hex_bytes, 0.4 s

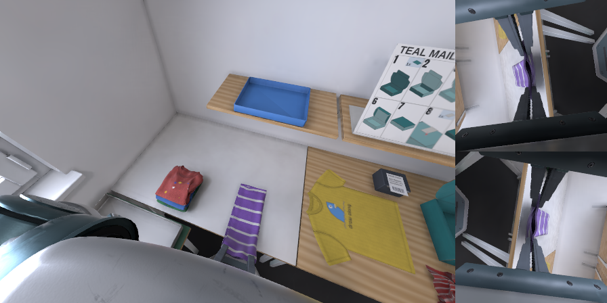R 89 767 61, 14 55 82, 18 -83 53, 5. L -13 767 98, 41 55 73, -19 83 -52, 5. Base. Head 18 52. Camera 1649, 0 79 61, 100 0 0

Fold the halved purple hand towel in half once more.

80680B7EC8107EF802F9D8077F47F07F27F97F2F82800800800800800
